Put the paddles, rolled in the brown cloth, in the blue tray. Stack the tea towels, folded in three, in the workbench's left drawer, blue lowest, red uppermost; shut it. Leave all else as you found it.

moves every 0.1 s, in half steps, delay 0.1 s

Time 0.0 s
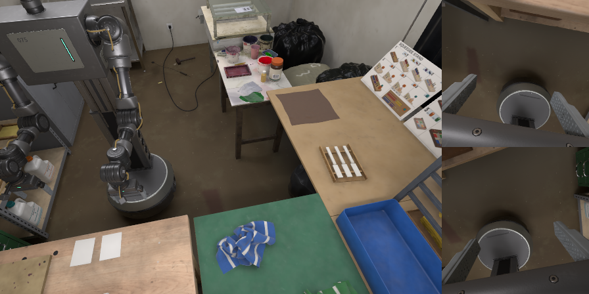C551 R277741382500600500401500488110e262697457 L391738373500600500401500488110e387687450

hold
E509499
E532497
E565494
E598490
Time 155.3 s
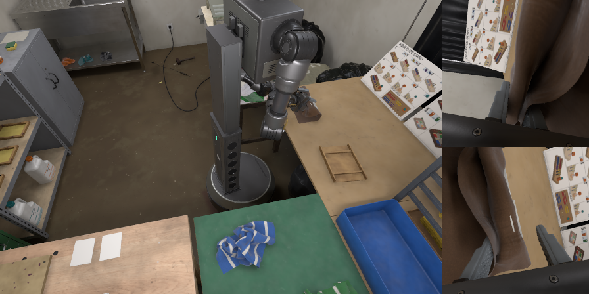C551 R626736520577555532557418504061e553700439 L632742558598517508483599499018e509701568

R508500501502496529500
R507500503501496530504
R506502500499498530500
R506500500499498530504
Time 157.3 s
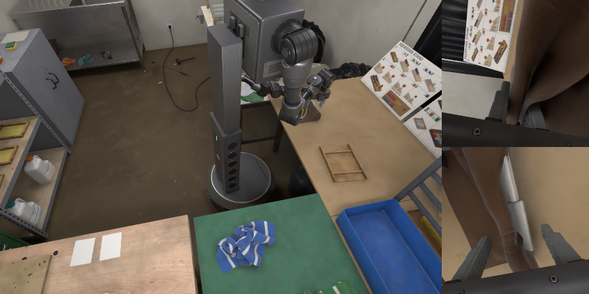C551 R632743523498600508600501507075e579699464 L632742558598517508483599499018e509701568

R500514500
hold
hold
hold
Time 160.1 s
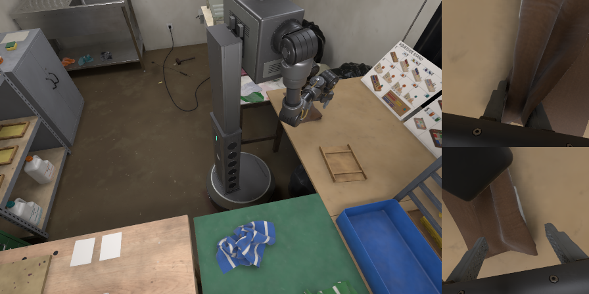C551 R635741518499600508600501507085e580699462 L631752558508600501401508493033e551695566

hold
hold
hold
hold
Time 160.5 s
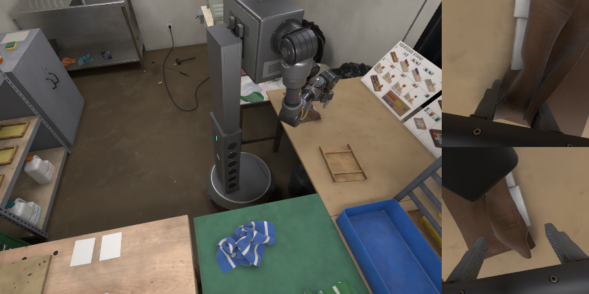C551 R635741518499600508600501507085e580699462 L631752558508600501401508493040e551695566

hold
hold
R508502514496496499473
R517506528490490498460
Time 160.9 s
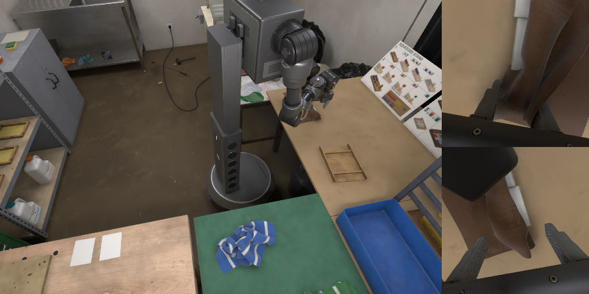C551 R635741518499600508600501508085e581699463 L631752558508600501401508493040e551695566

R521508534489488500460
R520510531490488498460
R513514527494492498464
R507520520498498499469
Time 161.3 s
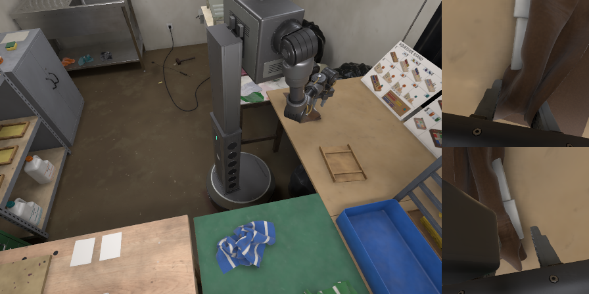C551 R639742524499600501599501515038e587697468 L631752558508600501401508493040e551695566

R502522516
R502522516
R500520511
R498516506
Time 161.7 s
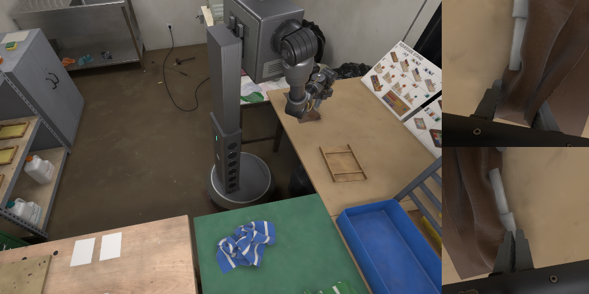C551 R640747528499600500599501516003e588696472 L631752558508600501401508493040e551695566

R497512501
R498512499
R498512499
R500510500
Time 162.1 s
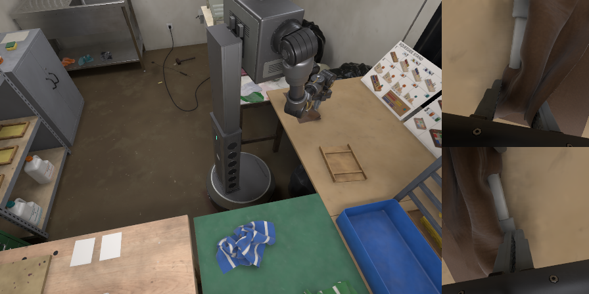C551 R639750529500600500599500516003e587696473 L631752558508600501401508493040e551695566

R500508500
R500508500
hold
hold
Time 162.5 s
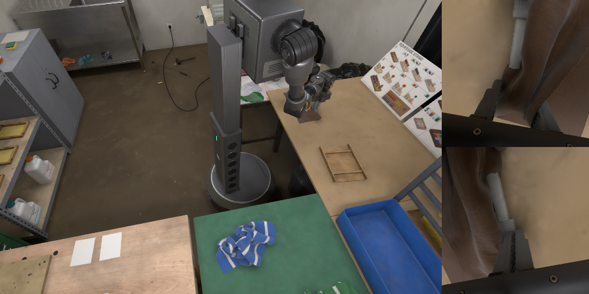C551 R639752529500600500599500516003e587696473 L631752558508600501401508493040e551695566

hold
hold
R506504491
R512504485
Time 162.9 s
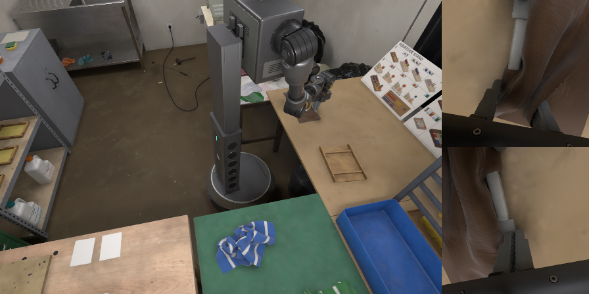C551 R639752529500600500599500516004e587696473 L631752558508600501401508493040e551695566

R516504481
R517504479
R517504479
R516504481
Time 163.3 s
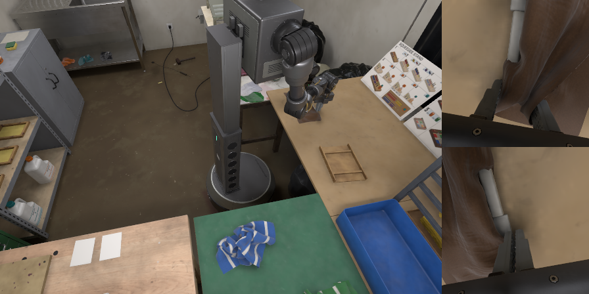C551 R643752525499600500599500516004e587696472 L631752558508600501401508493040e551695566

R514504480
R513504477
R514504475
R512502475
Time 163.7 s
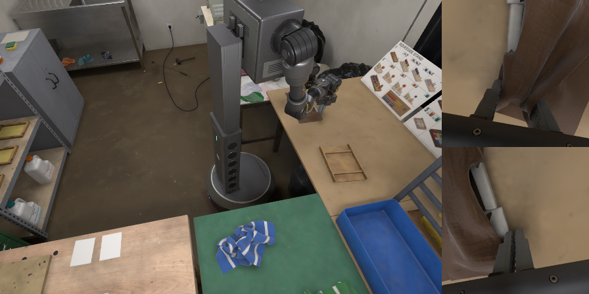C551 R646752521499600500599501516004e588696470 L631752558508600501401508493040e551695566

R512502475
R512502475
R511502478
R511502478
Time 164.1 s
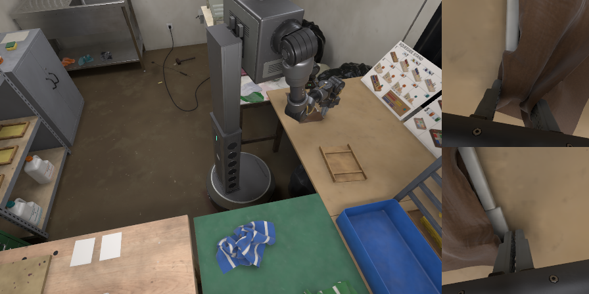C551 R648752516500600500599500516004e588697468 L631752558508600501401508493040e551695566

R508502486
hold
hold
hold
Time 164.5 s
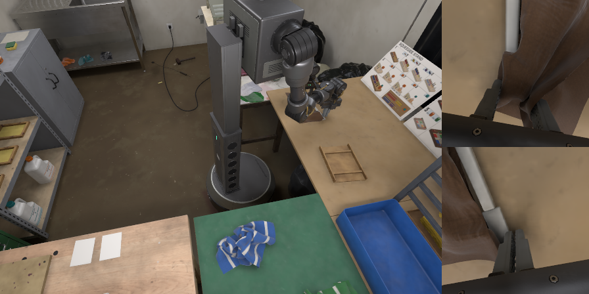C551 R649752514499600500599500516004e588697467 L631752558508600501401508493040e551695566

hold
hold
hold
hold
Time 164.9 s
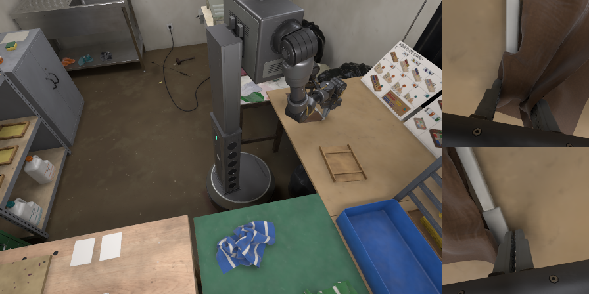C551 R649752514500600500599500516004e588697467 L631752558508600501401508493040e551695566

hold
hold
hold
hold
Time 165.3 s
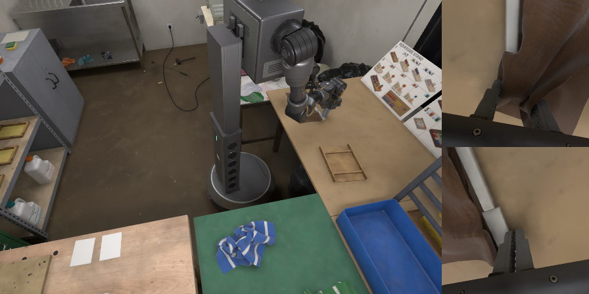C551 R649752514500600500599500516004e588697467 L631752558508600501401508493040e551695566

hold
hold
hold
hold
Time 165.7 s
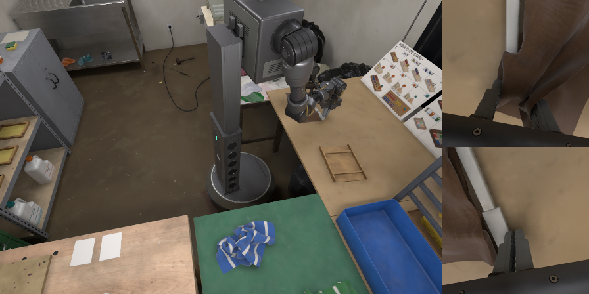C551 R649752514500600500599500516004e588697467 L631752558508600501401508493040e551695566

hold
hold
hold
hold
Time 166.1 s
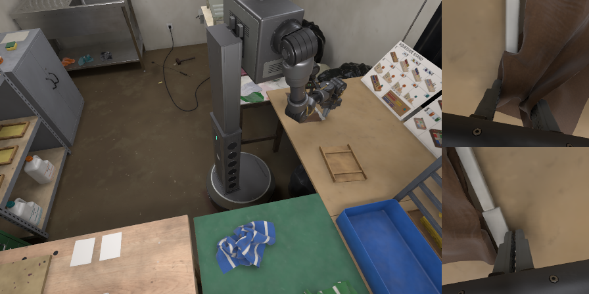C551 R649752514500600500599500516004e588697467 L631752558508600501401508493040e551695566

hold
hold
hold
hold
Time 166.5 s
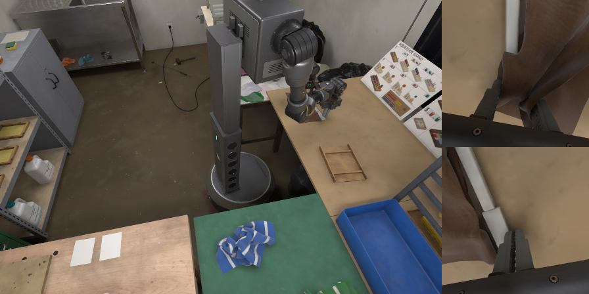C551 R649752514500600500599500516004e588697467 L631752558508600501401508493040e551695566

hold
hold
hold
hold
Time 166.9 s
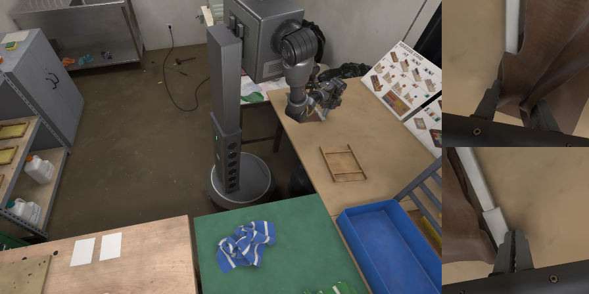C551 R649752514500600500599500516004e588697467 L631752558508600501401508493040e551695566

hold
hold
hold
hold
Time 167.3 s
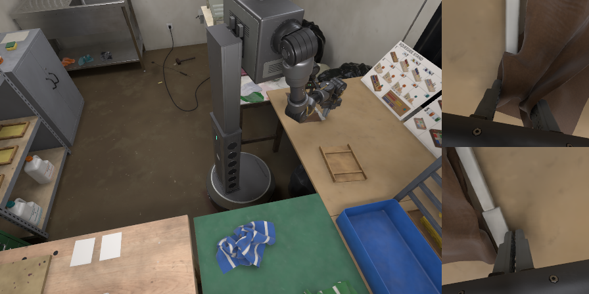C551 R649752514500600500599500516004e588697467 L631752558508600501401508493040e551695566

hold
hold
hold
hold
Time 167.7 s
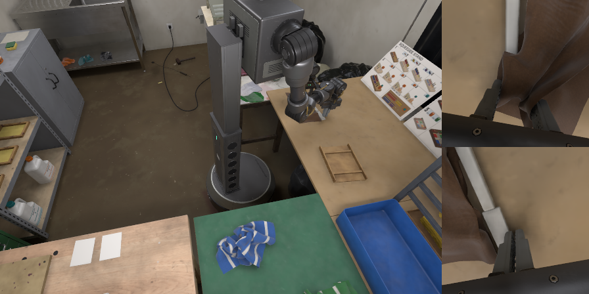C551 R649752514500600500599500516004e588697467 L631752558508600501401508493040e551695566

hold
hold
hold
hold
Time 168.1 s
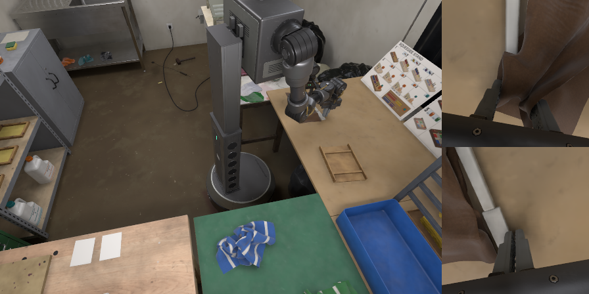C551 R649752514500600500599500516004e588697467 L631752558508600501401508493040e551695566

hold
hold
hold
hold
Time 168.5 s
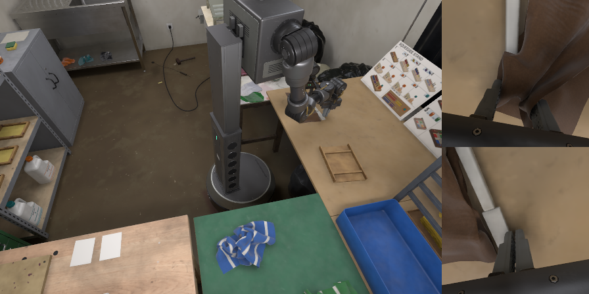C551 R649752514500600500599500516004e588697467 L631752558508600501401508493040e551695566

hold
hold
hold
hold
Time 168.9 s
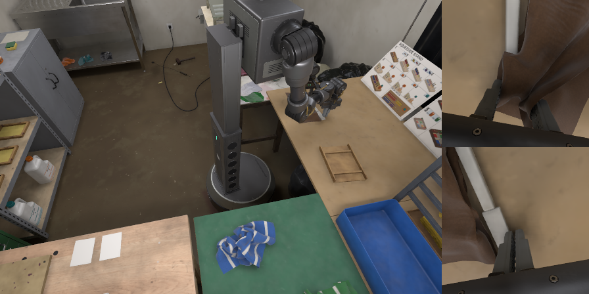C551 R649752514500600500599500516004e588697467 L631752558508600501401508493040e551695566

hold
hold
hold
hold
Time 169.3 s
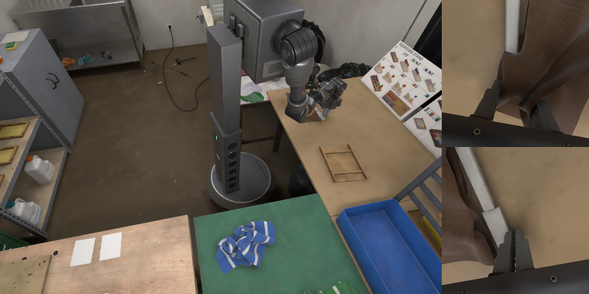C551 R649752514500600500599500516004e588697467 L631752558508600501401508493040e551695566

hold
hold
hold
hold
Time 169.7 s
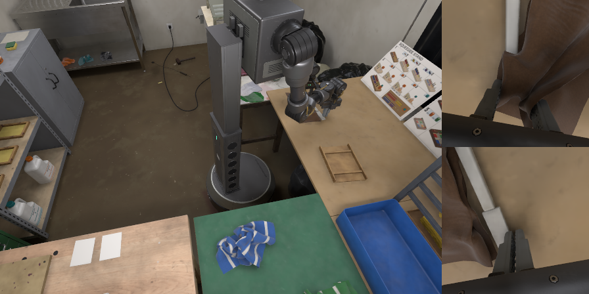C551 R649752514500600500599500516004e588697467 L631752558508600501401508493040e551695566

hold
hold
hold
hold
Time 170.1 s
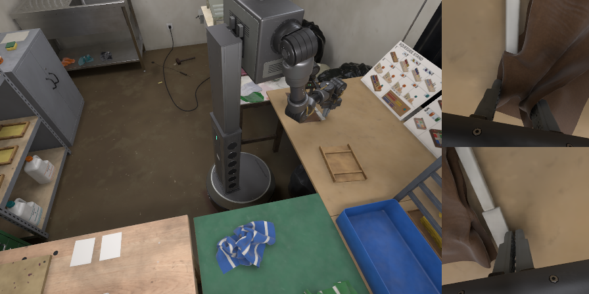C551 R649752514500600500599500516004e588697467 L631752558508600501401508493040e551695566

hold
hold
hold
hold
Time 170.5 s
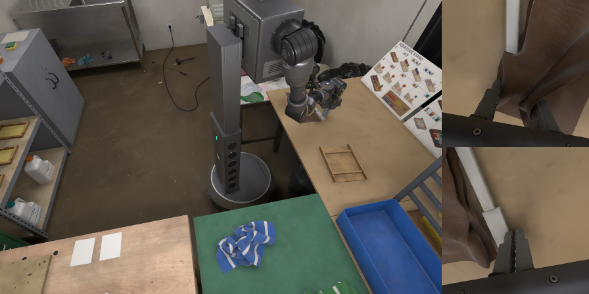C551 R649752514500600500599500516004e588697467 L631752558508600501401508493040e551695566

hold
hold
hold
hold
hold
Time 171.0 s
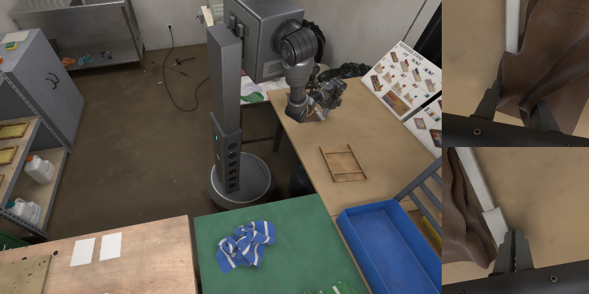C551 R649752514500600500599500516004e588697467 L631752558508600501401508493040e551695566

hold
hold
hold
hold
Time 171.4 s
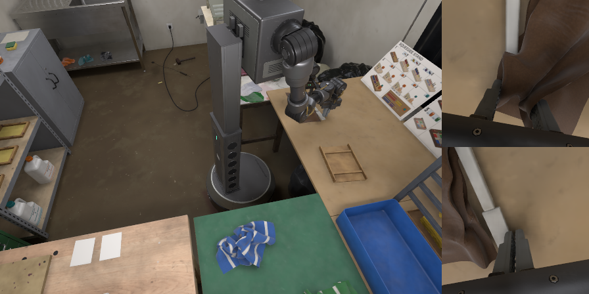C551 R649752514500600500599500516004e588697467 L631752558508600501401508493040e551695566

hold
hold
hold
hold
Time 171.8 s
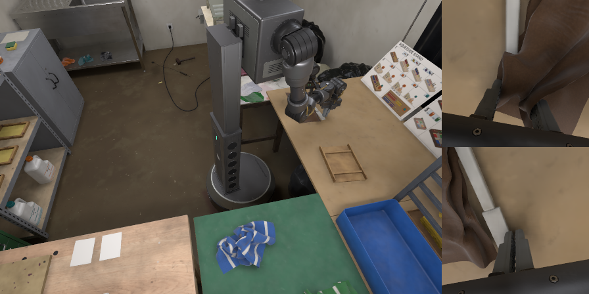C551 R649752514500600500599500516004e588697467 L631752558508600501401508493040e551695566

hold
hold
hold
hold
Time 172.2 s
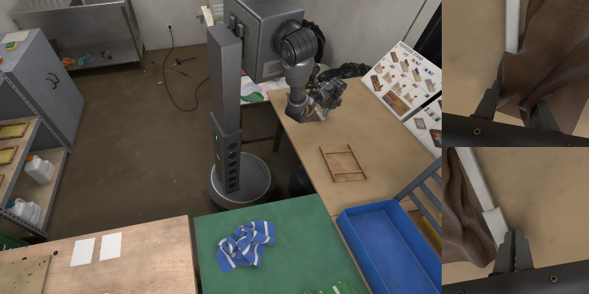C551 R649752514500600500599500516004e588697467 L631752558508600501401508493040e551695566

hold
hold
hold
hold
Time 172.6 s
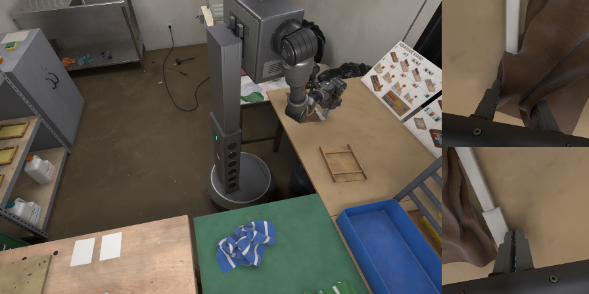C551 R649752514500600500599500516004e588697467 L631752558508600501401508493040e551695566

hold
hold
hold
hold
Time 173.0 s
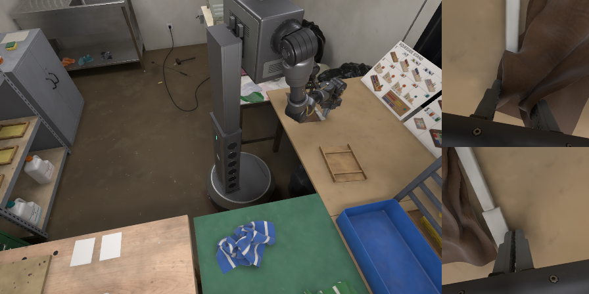C551 R649752514500600500599500516004e588697467 L631752558508600501401508493040e551695566

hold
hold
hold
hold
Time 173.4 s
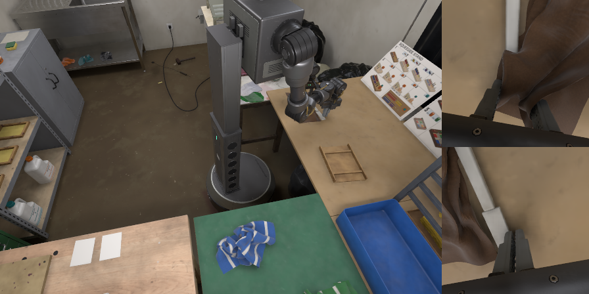C551 R649752514500600500599500516004e588697467 L631752558508600501401508493040e551695566

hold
L500500500500500500497
hold
hold
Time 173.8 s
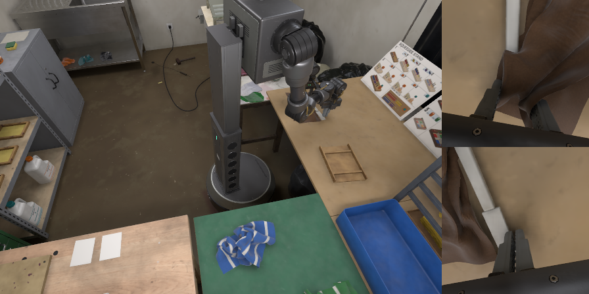C551 R649752514500600500599500516004e588697467 L631752558508600501401508493037e551695566

L500500500500500500497
hold
L500500500500500500497
hold
